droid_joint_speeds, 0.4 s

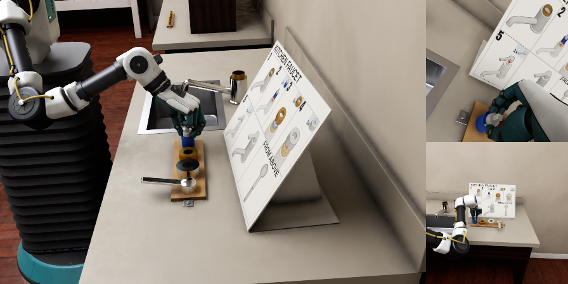R joints 15 44 105 34 -79 21, 499 -445 57, 0 0 -100, 98 -19 0, 18, tips 15 29 124, 24 60 126, 6 64 126, -10 40 65, -21 39 58. Torso joints 336. Base. Camera 525 -1461 608, 3 86 -50, 100 -7 -4

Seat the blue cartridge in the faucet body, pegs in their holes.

[0.02, 0.04, 0.04, 0.03, -0.05, 0.03, 0.97, 0.001, 0.005, -0.003, -0.001, -0.005, -0.001, 0.000, -0.003, -0.001, 0.000, 0.000, -0.008, 0.001, 0.002, -0.006, 0.000, 0.000, 0.000, 0.000]
